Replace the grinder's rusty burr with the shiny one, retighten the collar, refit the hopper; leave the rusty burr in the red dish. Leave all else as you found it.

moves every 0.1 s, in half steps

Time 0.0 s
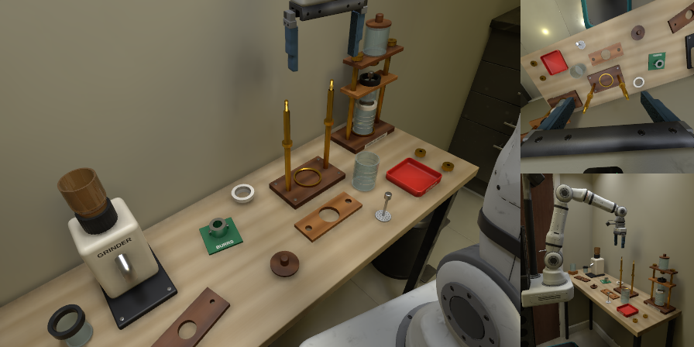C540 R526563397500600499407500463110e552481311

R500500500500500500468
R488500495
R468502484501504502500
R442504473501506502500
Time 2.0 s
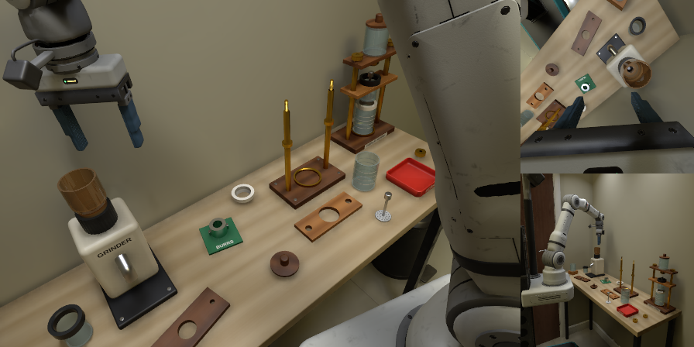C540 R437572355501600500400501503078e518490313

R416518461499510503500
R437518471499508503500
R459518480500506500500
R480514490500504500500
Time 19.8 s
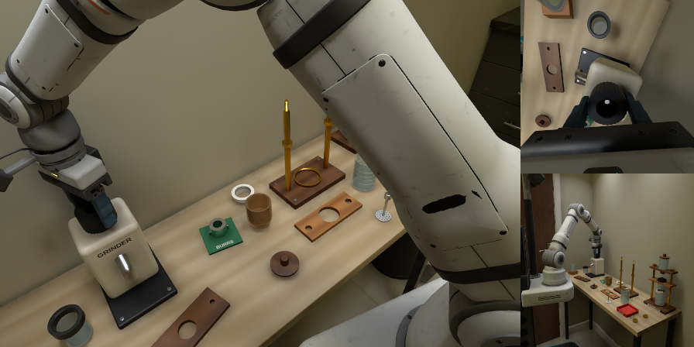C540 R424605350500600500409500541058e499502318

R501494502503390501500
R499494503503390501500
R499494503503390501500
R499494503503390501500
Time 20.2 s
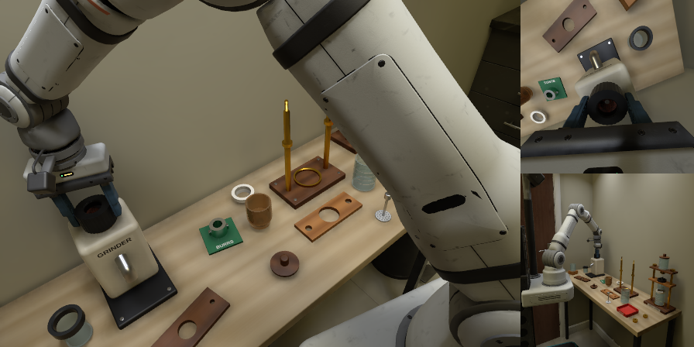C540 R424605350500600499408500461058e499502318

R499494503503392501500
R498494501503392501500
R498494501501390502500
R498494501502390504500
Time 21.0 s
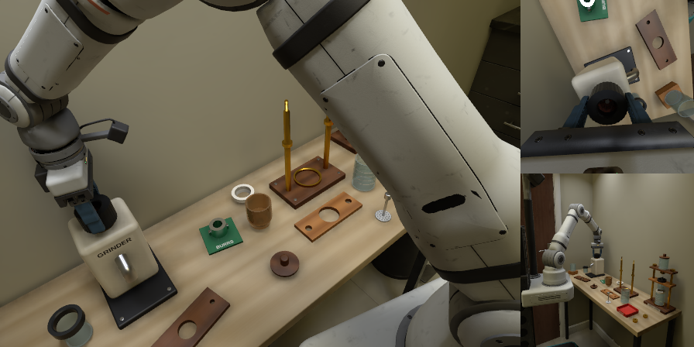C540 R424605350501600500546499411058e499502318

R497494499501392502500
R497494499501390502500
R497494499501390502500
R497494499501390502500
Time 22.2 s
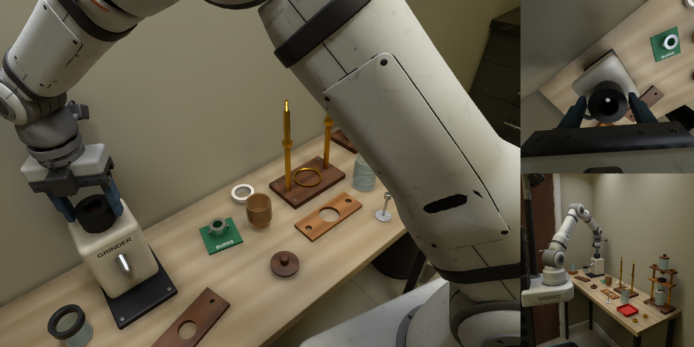C540 R423604350500600500599500511069e499502318

R501502502500508500500
R501500502500544500500
R500500500500586500500
R500500500500606500500
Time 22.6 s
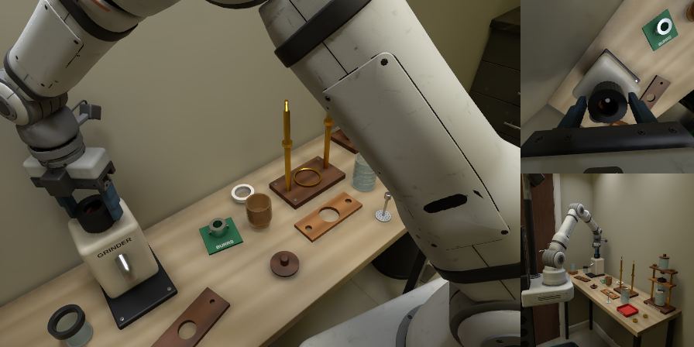C540 R424604350500600500599500488069e499502318

R500502500500608500500
R502502499498608501500
R501500497498610501500
R500500500500610500500
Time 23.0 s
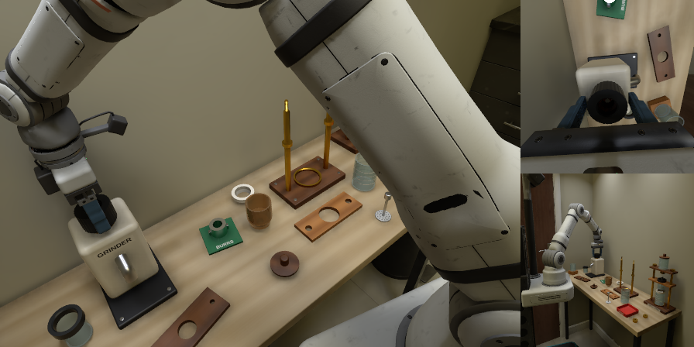C540 R424604350499600500550500414069e499502318

R500500500499608498500
R500500500497608499500
R500500500498610501500
R500500500500610500500
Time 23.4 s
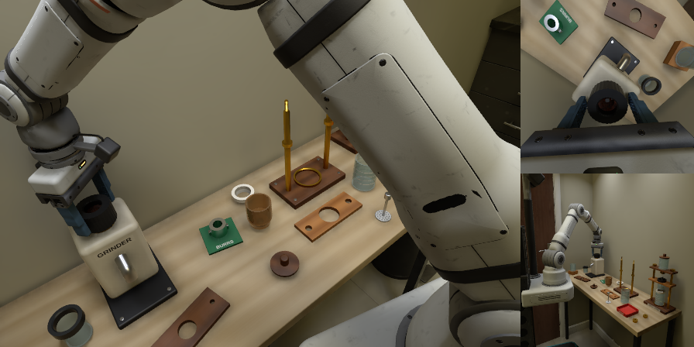C540 R424604350500600500471500404069e499502318

R500500500500610500500
R500500500500608500500
R500500500498608501500
R500500500498610501500
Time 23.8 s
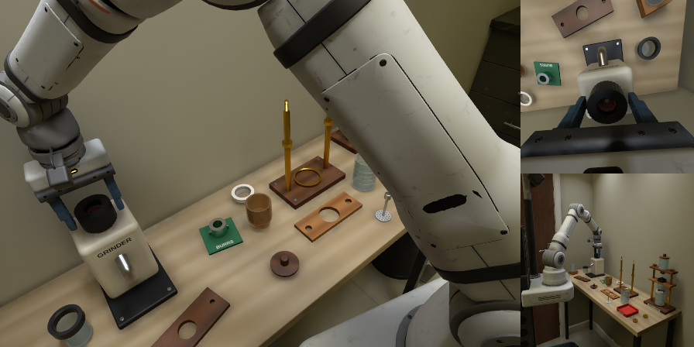C540 R423605350500600500410500455069e499502318

R500500500500610500500
R500500500500608500500
R500500500498608501500
R502500499498610501500
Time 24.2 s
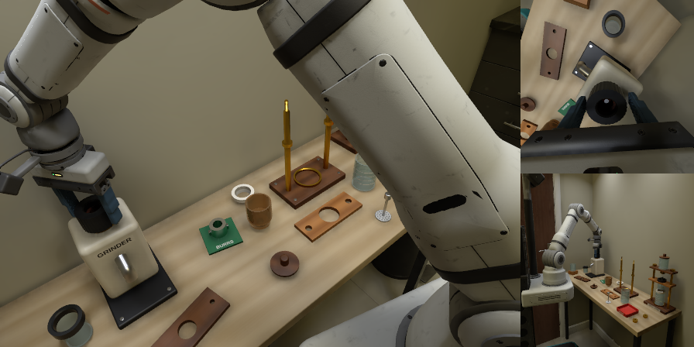C540 R423605350500600500406500535069e499502318

R502498499500610500500
R500498500500608500500
R500500500498608501500
R500500500498610501500
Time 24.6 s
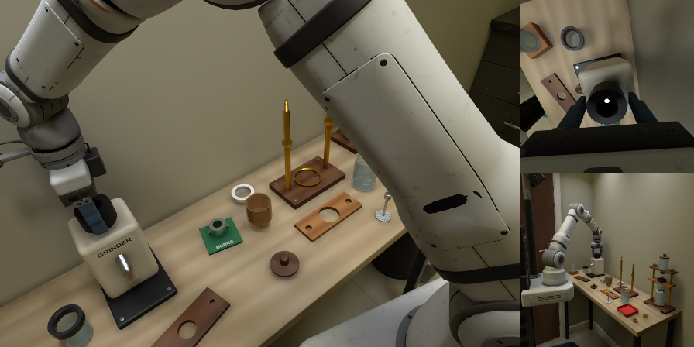C540 R424605350500600500462500592069e499502318

R500500500500602500500
R500498500500564500500
hold
R500500500500504500500
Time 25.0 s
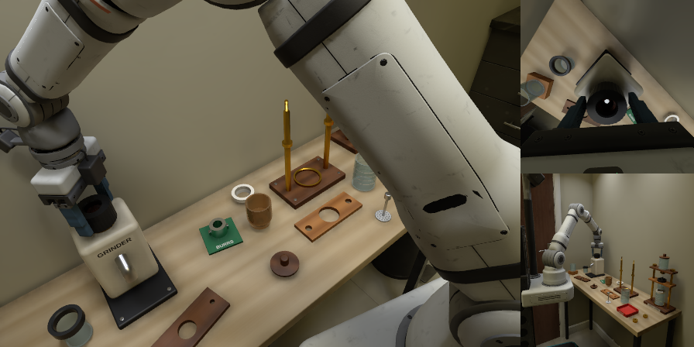C540 R424605350500600500510500600069e499502318

R499500498500500500460
R499500498500500500460
R500498500500500500460
R501500502500498500460
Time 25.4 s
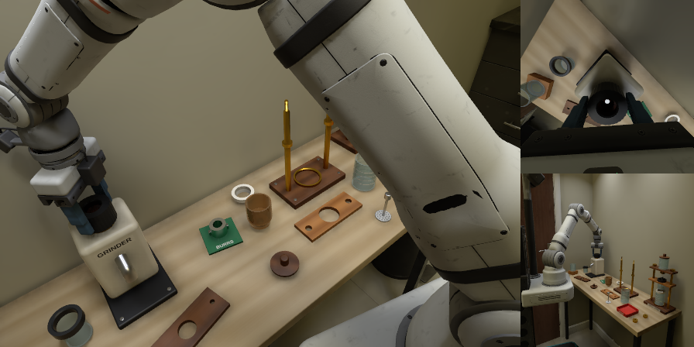C540 R423605350500600500511500599058e499502318

R500500500500498500460
R500500500500500500490
R500500500500492500490
R500498500500454500490
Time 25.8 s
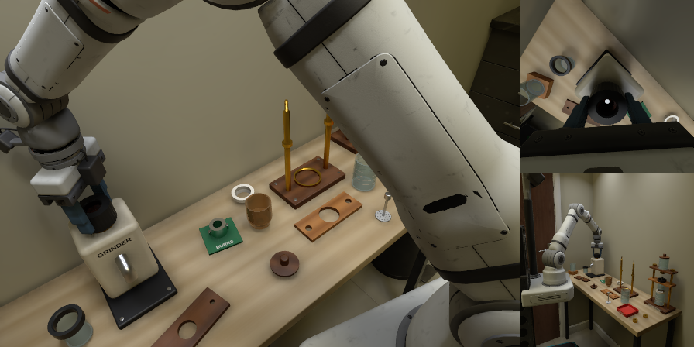C540 R423605350500600500509500600057e499502318

R500498500500414500500
R500498500502396499500
R501498502502392499500
R501498502502390499500
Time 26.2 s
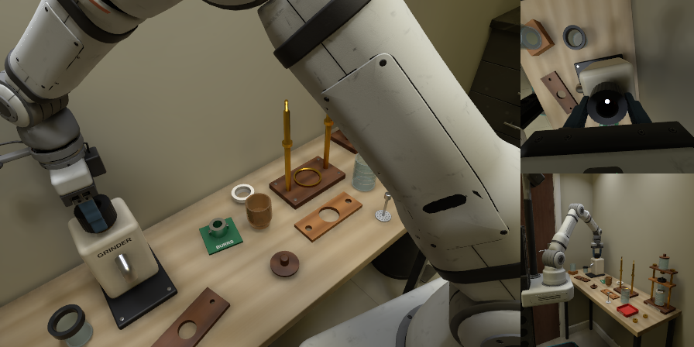C540 R423605350500600499440500580057e499502318

R501496502503390501500
R501496502503392501500
R499496503503392501500
R499496503503390501500
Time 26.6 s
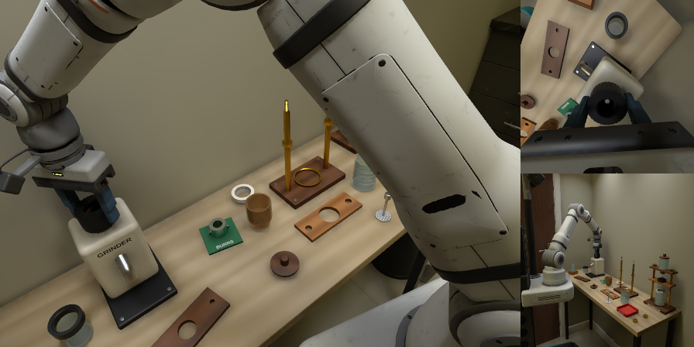C540 R424605350501600499401501512057e499502318

R499494503503390501500
R499494503504390503500
R499494503502390504500
R499494503502390504500
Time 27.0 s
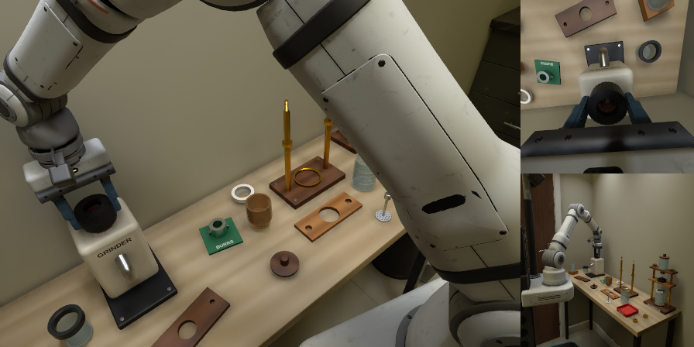C540 R424604350501600499424500435057e499502318

R498494501502390504500
R498494501502390504500
R498494501502392504500
R498494501501392502500
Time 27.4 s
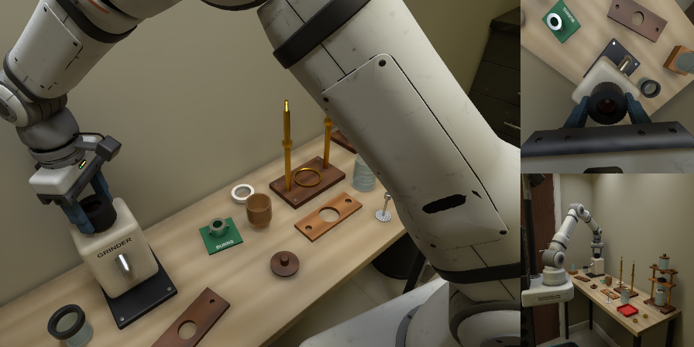C540 R424604350501600500496500400057e499502318

R498494501501390502500
R498494501501390502500
R497494499499390503500
R497494499499390503500
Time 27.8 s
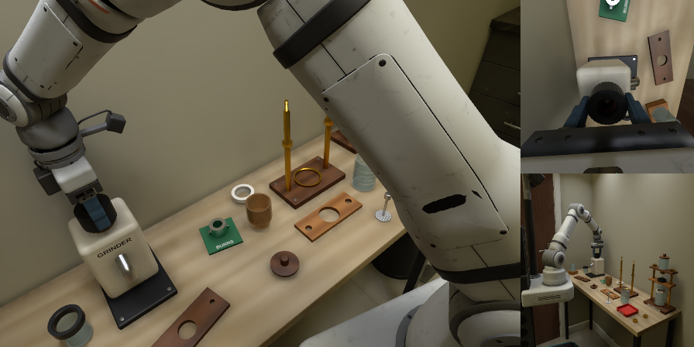C540 R424604350501600500570499429057e499502318

R497494499499392503500
R497494499499392503500
R497494499499398503500
R499494498499436503500
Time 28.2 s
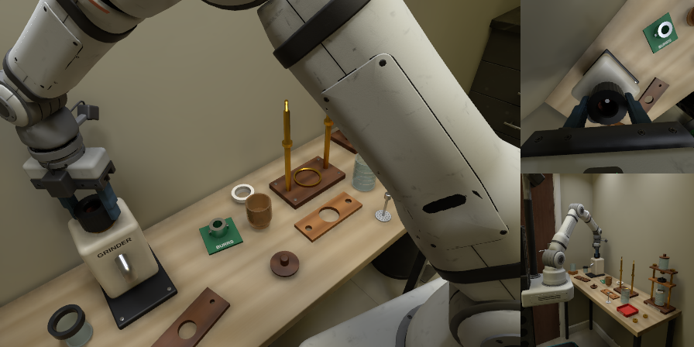C540 R424604350501600500600499501057e499502318

R499494498499476503500
hold
hold
R499494498499502503512
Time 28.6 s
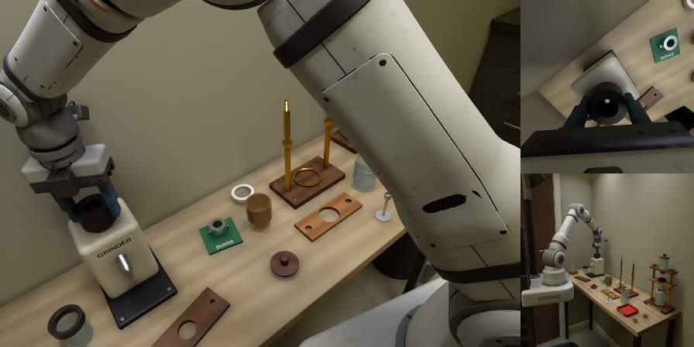C540 R424604350501600500599499511057e499502317

hold
hold
hold
R501502502500506500500
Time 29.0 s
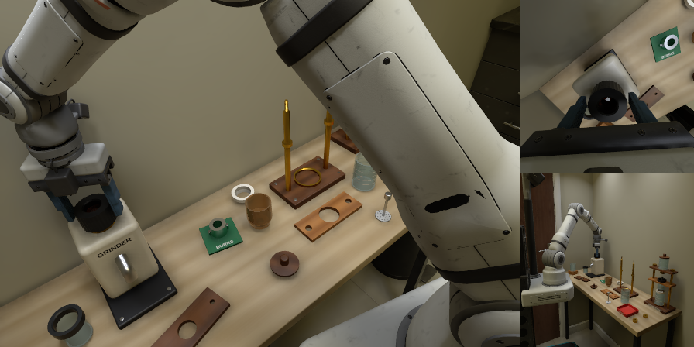C540 R423603350500600500599500510069e499502317

R500502500499544498500
R500502500499586498500
R500502500500606500500
R502500499498610501500
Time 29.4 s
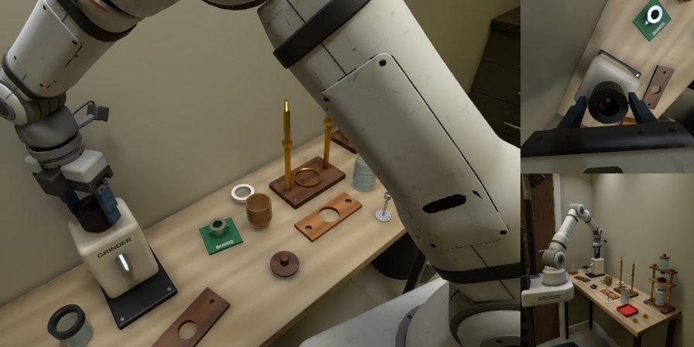C540 R423604350500600500591500459069e499502318

R502500499498610501500
R500500500500608500500
R500500500500608500500
R500500500500610500500
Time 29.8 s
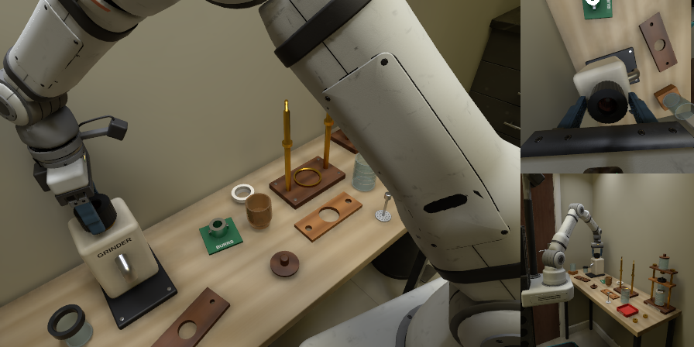C540 R424604350500600500532500405069e499502317

R500500500498610501500
R500500500498608501500
R500500500499608498500
R500500500499610498500
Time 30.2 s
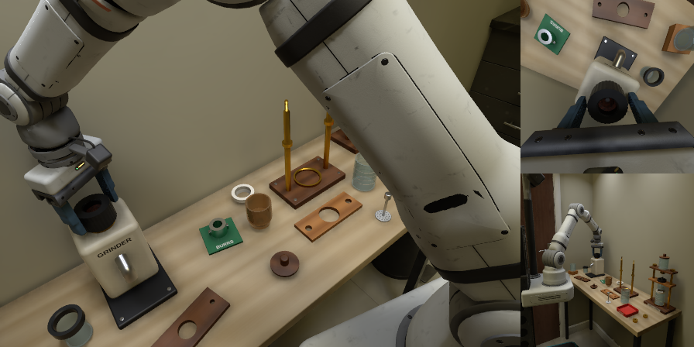C540 R424604350500600500453500412069e499502318

R500502500498610501500
R502500499498608501500
R500498500500608500500
R500498500500610500500
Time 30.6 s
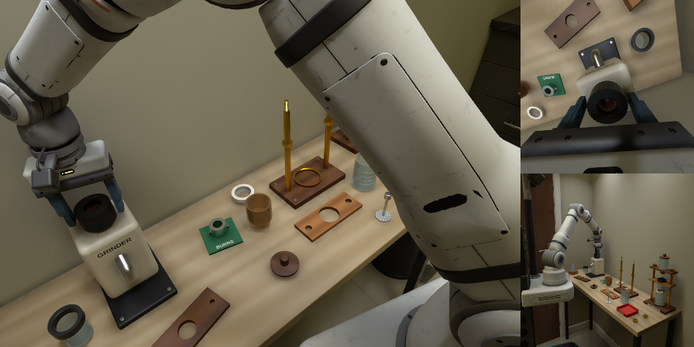C540 R424604350500600500403500475069e499502318

R500500500500610500500
R500500500500610500500
R499500498498608501500
R500500500498608501500
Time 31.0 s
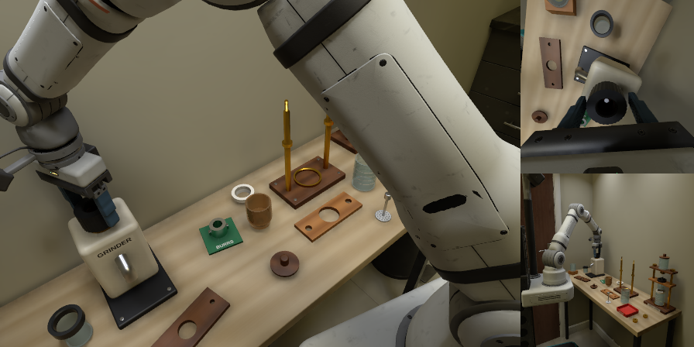C540 R423604350500600500411500545069e499502318

R501498502500610500500
R500500500500610500500
R499500498500608500500
R502500499500602500500
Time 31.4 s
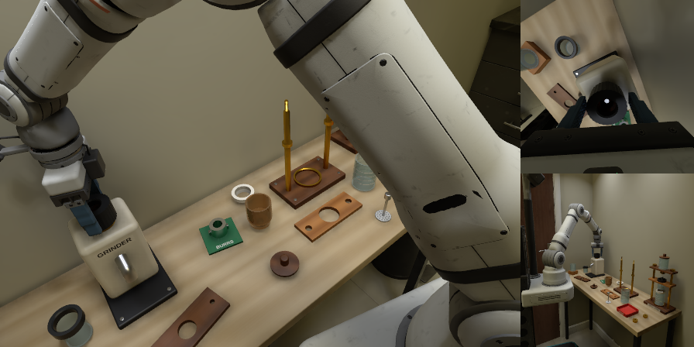C540 R423604350500600500482500598069e499502318

R500500500500564500500
R500498500500522500500
hold
R500500500500500500460
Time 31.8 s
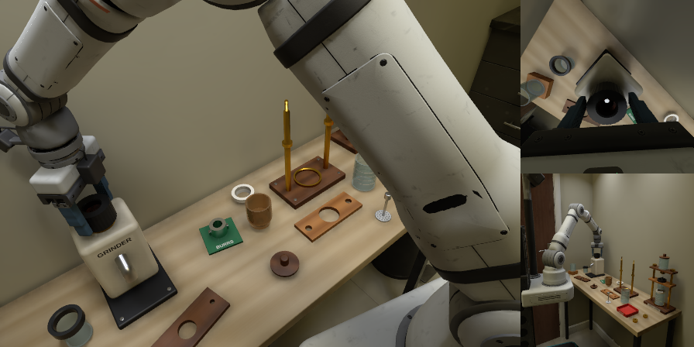C540 R424604350500600500510500599069e499502318

R500500500500500500460
R500500500500500500460
hold
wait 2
R500500500500500500460
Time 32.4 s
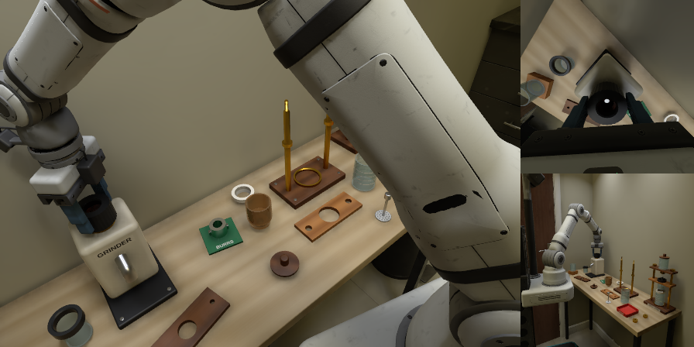C540 R423604350500600500510500599059e499502318

R500500500500500500460
R500500500500492500490
R500498500500454500490
R500498500500414500490
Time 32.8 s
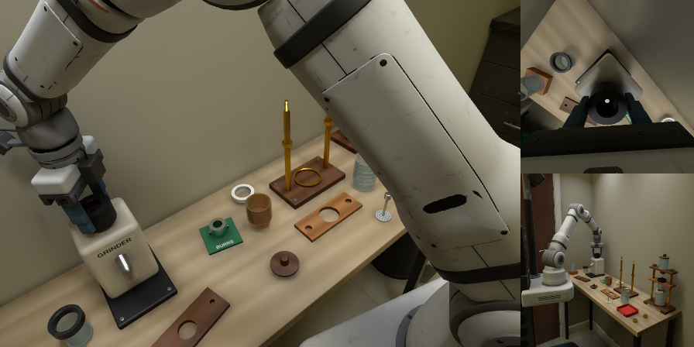C540 R423604350500600500504500600058e499502318

R500496500500394500500
R501496502500392500500
R501496502500392500500
R501494502501390502500
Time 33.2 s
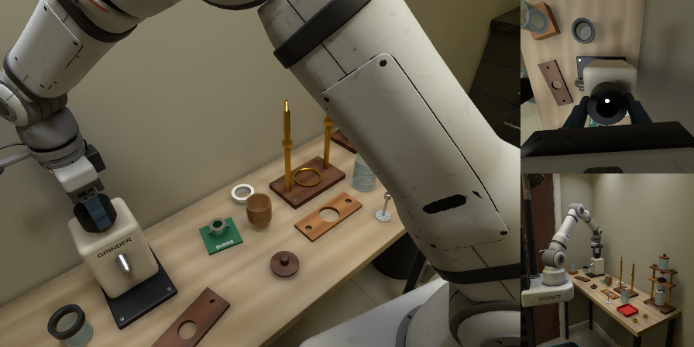C540 R424604350500600500425500567058e499502318

R501494502501390502500
R499494503503390501500
R499492503503390501500
R499492503501392502500
